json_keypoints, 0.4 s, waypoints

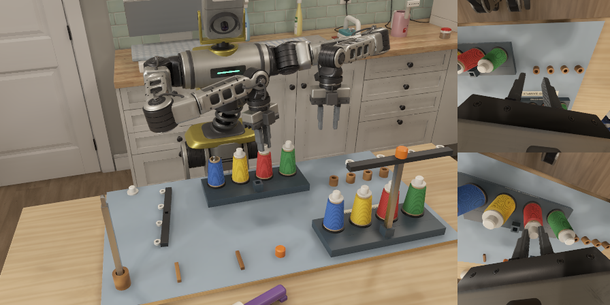R 327 58 1032, 13 8 -99, -50 86 0, 19. L 332 260 1074, 10 -2 -99, 25 97 0, 34. Base. Camera 1401 -266 1652, -85 17 -50, 22 98 -4
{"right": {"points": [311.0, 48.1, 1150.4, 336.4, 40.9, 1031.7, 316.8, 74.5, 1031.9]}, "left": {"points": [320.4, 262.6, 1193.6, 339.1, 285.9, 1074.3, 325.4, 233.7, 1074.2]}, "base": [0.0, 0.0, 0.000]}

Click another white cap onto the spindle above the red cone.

{"right": {"points": [309.9, 47.6, 1145.1, 331.0, 48.8, 1026.5, 320.8, 66.3, 1026.6]}, "left": {"points": [320.4, 262.6, 1193.9, 339.1, 285.8, 1074.5, 325.4, 233.7, 1074.4]}}
